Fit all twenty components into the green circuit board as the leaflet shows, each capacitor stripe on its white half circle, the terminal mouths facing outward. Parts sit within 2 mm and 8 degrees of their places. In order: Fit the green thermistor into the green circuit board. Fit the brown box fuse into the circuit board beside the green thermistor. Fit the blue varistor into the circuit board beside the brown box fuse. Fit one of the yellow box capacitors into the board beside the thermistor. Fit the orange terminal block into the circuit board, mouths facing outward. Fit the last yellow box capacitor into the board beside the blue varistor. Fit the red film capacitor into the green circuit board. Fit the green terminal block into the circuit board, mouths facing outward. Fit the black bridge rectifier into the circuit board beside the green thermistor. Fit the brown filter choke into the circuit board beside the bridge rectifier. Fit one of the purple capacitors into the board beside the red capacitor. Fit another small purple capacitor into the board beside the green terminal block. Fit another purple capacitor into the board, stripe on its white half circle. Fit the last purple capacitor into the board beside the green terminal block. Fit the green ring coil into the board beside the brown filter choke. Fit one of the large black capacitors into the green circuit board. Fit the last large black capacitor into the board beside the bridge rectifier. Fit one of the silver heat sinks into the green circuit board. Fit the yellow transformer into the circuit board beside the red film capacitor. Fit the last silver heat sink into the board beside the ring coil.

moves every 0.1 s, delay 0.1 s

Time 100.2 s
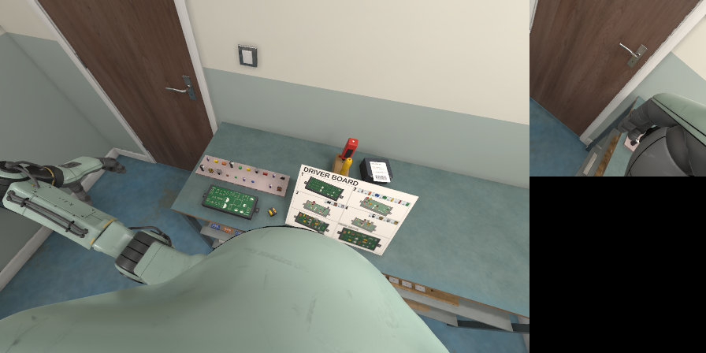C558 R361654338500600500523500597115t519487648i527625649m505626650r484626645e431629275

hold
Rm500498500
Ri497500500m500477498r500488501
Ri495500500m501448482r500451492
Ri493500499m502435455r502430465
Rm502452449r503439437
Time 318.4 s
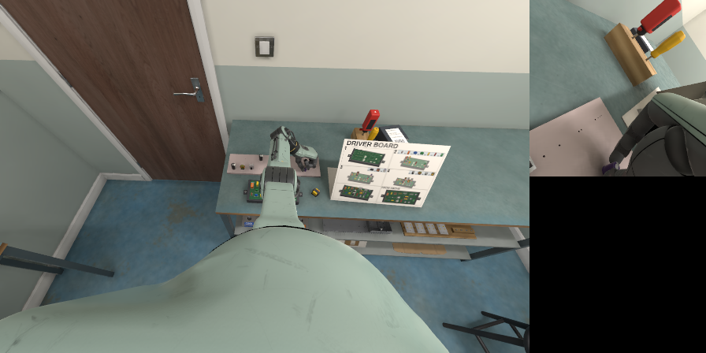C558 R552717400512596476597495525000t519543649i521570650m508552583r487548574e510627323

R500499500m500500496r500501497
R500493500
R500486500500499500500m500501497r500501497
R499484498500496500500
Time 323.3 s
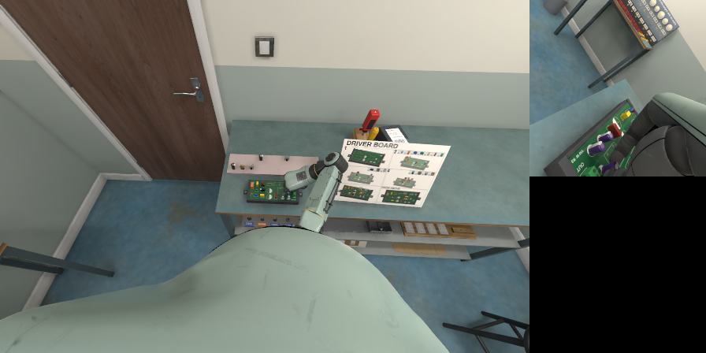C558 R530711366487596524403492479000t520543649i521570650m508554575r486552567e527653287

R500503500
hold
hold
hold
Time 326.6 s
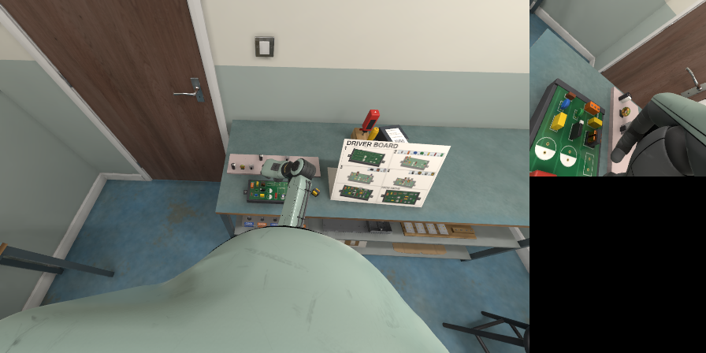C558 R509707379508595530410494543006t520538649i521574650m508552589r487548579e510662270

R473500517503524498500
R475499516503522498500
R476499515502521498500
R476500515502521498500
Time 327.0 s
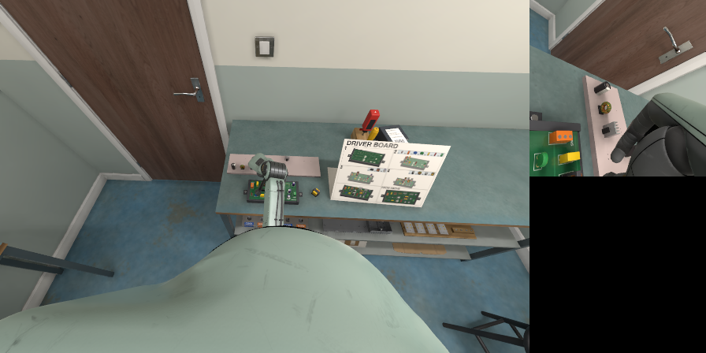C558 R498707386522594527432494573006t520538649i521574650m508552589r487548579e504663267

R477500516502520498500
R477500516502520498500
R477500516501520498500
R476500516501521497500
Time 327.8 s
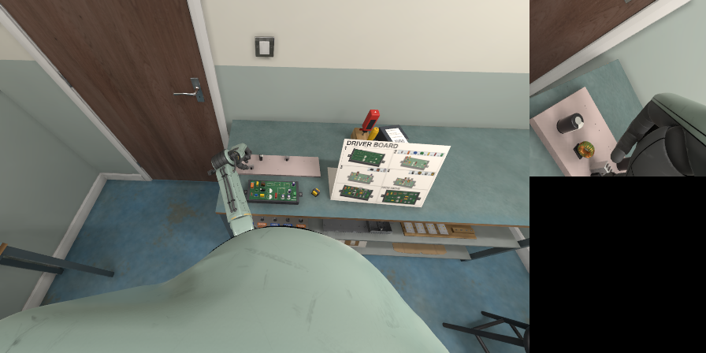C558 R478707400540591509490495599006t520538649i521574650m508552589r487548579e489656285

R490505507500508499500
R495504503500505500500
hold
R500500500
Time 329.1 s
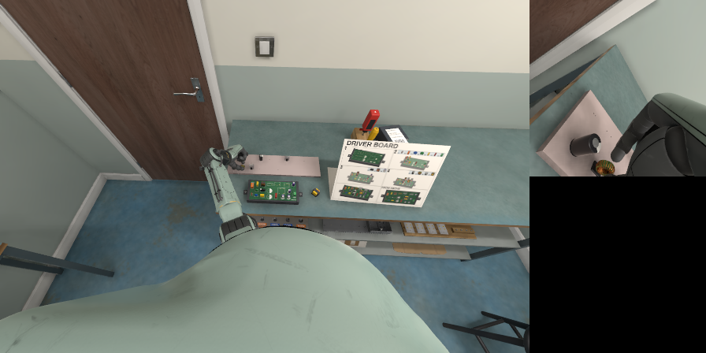C558 R472714403543590501509495599008t520536649i521575650m508553590r487548579e482650294

hold
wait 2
Rt499503500i500497500
Rt499505500i500495500
hold
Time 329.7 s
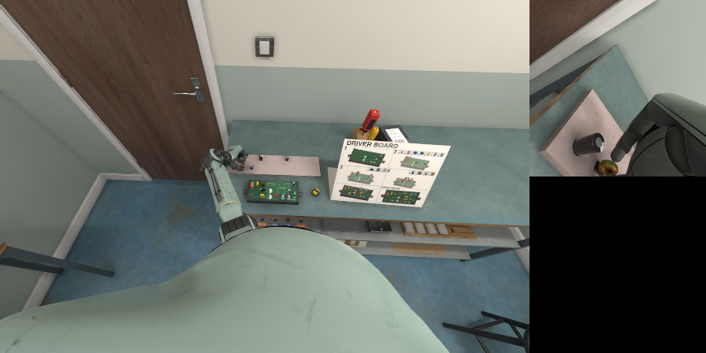C558 R472715403542591501509495599008t520537649i521575650m508553590r487548579e482650294

Rt500505500i500495500
Rt500504500i500495500
Rt500504500i500495500
Rt501502499i501497499
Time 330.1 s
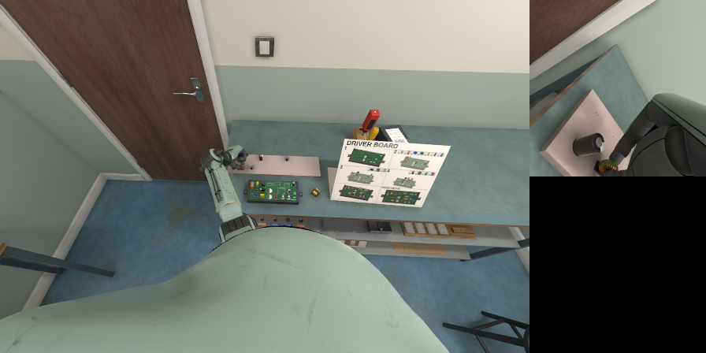C558 R472715403542591501509495599000t519542649i521570651m508553590r487548579e482650294

Rt501506498i501494498m500500497r500500498
Rt501509497i501491497m500500496r500500496
Ri501492497
Rt501510497i502491497m500500496r500500496
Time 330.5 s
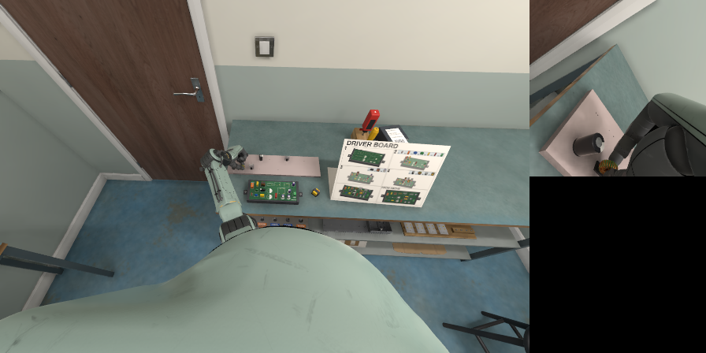C558 R472715403542591501509495599000t519543649i522568650m508553588r487549578e482650294

Rm500500496r500500497
Rr500500497
Ri501491497m500500496r500501497
hold
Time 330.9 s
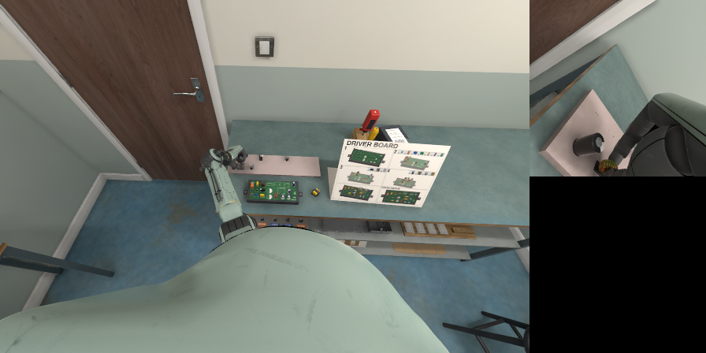C558 R472715403542591501509495599000t519543648i522568650m508553583r487549573e482650294

R500497500m500500496r500501497
R500492500
R504485497m500500497r500501497
R511479491
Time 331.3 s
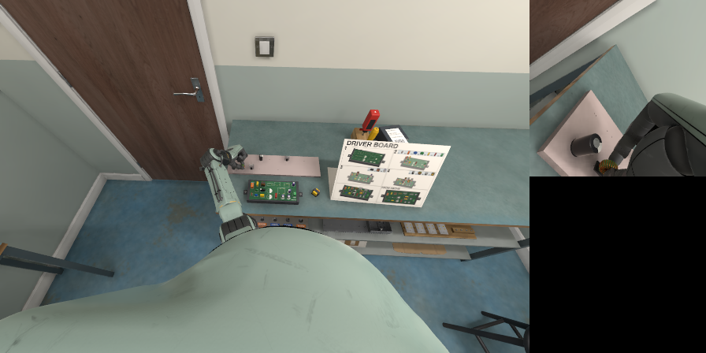C558 R472714403542591501509495599000t519543648i522568650m508553579r487550570e482650294

R522478484501500500500m500501498r500502498
R533482475
R541488469500501499500
R545493467500502499500
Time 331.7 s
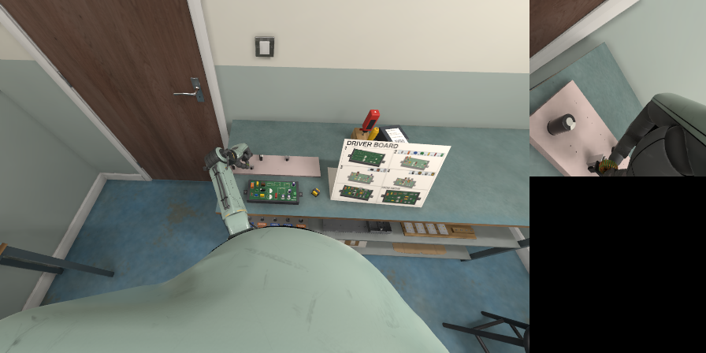C558 R481705396542591502508494599000t519543648i522568650m508554576r487552567e489656284

R545497467
R542500468501501499500
R535504474501501499500
R524510482
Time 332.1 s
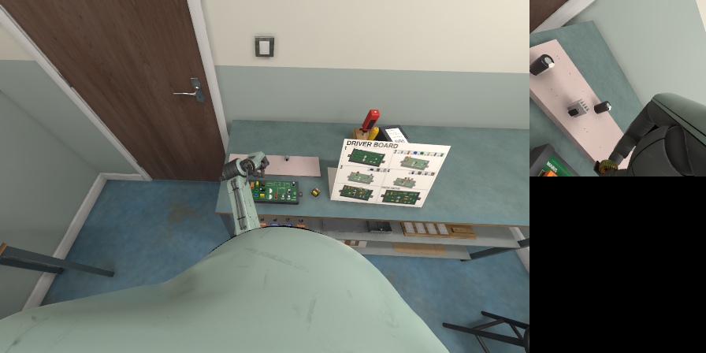C558 R498703384542591502510493599000t519543648i522568650m508554576r487552567e498663267

R513513490
R505513496
R501509500
hold
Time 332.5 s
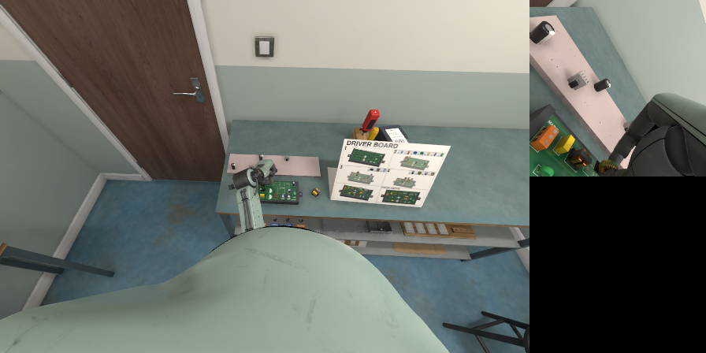C558 R507707377543590503510492599000t519543648i522568650m508554576r487552567e500664261

R500500500
hold
hold
R500501500
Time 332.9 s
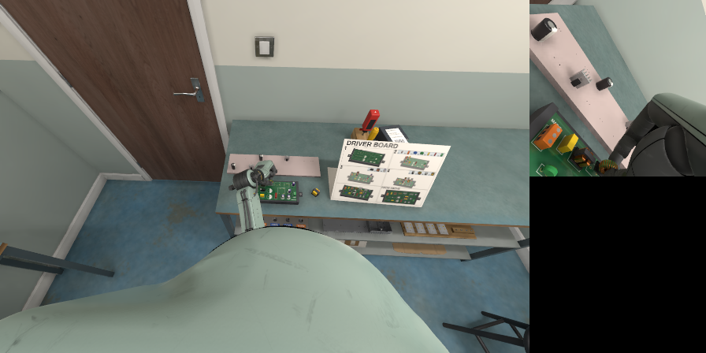C558 R507708377543590503511492599000t519543648i522568650m508554576r487552567e500664261

R500501499
R500501499501500499500
hold
R500501500
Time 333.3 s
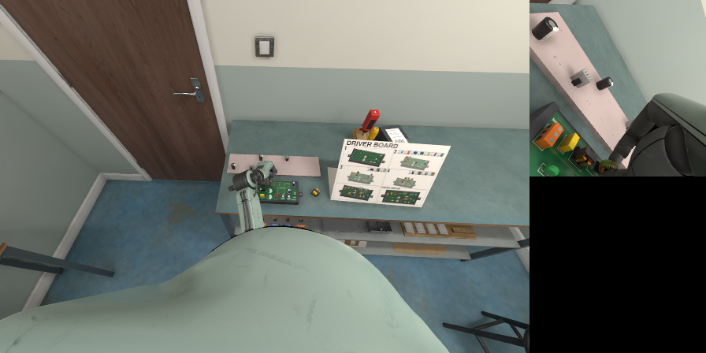C558 R507709377544590503510491599000t519543648i522568650m508554576r487552567e500664260

R500501500
R500502500
R500503500
hold
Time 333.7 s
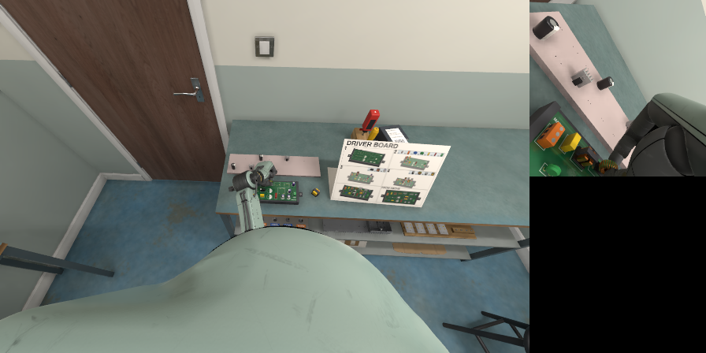C558 R507710377544590503510491599000t519543648i522568650m508554576r487552567e500664260

hold
R500500500
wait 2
R500502500
R500503500
hold
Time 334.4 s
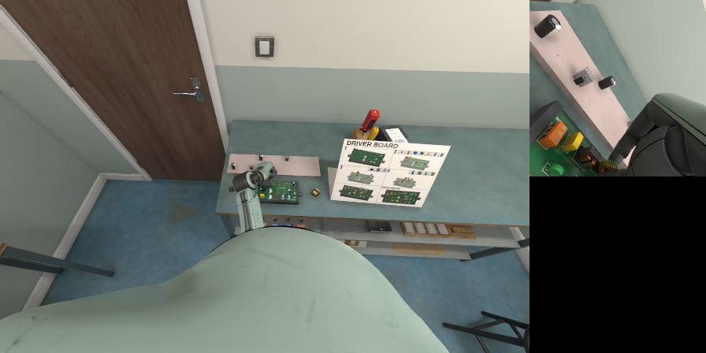C558 R507711377544590503510491599000t519543648i522568650m508554576r487552567e500664260

hold
Rt502507498i501493498
Rt500502499i500498499
Rt500499500i500501500
hold
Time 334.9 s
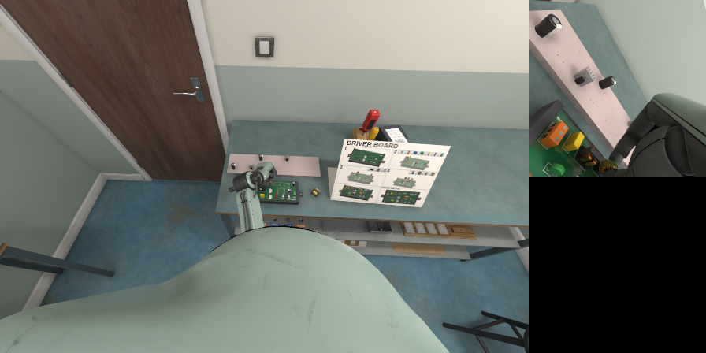C558 R507711377544590503510491599000t519543648i522568650m508554576r487552567e500664260

Rt500499500i500501500
Rt500499500i500501500
Rt500497500i499503500
hold
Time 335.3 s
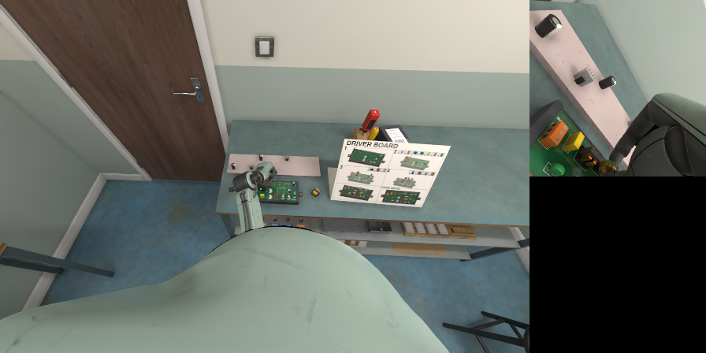C558 R507711377544590503510491599002t519541648i522570650m508554576r487552567e500664260

Rm500500502r500499502
Ri500502500m500501505r500498506
Rm500499508
Rm500499504r500499506
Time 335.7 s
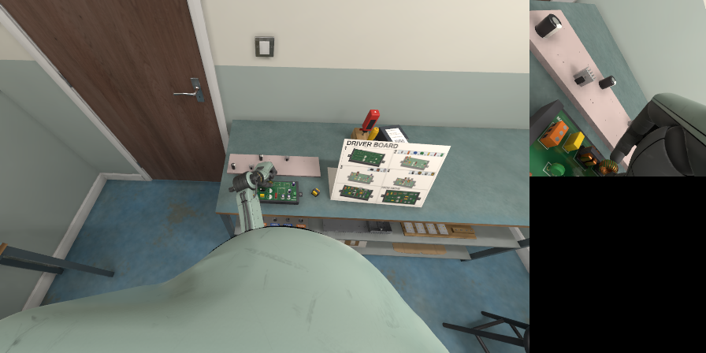C558 R507711377544590503510491599006t519539648i521573650m508554578r487551569e500664260

R500499500m500499507r500499506
R500492500m500498505r500499506
R498486501
R487485507499500499500m500500503
